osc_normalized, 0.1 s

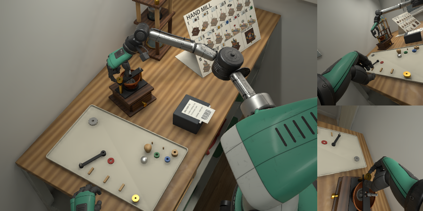R 647 -389 1018, 1 0 -100, 85 53 1, 13, tips 16 26 125, 15 65 125, 6 43 70, -9 40 63, -22 39 56. L 564 85 968, 1 -55 -83, -41 76 -51, 16, tips 15 -32 124, 21 -62 125, 4 -62 125, -13 -63 122, -28 -65 109. Base. Camera 256 473 2004, 16 -61 -78, -97 -25 -1

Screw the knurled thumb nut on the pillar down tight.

[0.000, 0.000, 0.000, 0.000, 0.000, 0.000, 0.65, -0.032, -0.005, 0.000, 0.019, 0.001, 0.001, 0.000, 0.000, 0.000, 0.000, 0.000, 0.000, 0.000, 0.000, 0.000, 0.000, 0.000, 0.000, 0.000, 0.000, 0.000, 0.67, 0.000, 0.000, 0.000, 0.000, 0.000, 0.000, 0.000, 0.000, 0.000, 0.000, 0.000, 0.000, 0.000, 0.000, 0.000, 0.000, 0.000, 0.000]
